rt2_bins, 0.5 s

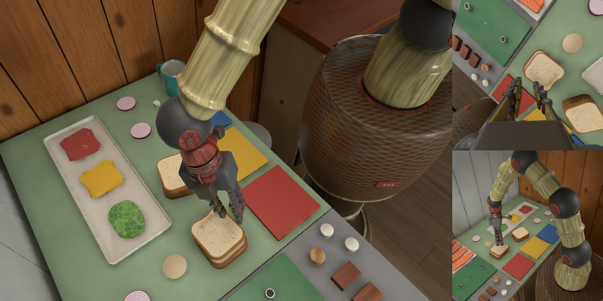R 313 -424 132, 6 25 -97, -20 -95 -26, 27. Base. Camera 616 -441 759, -59 2 -80, 4 100 0

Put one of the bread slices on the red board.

0 140 108 122 127 129 200 203 128 128 128
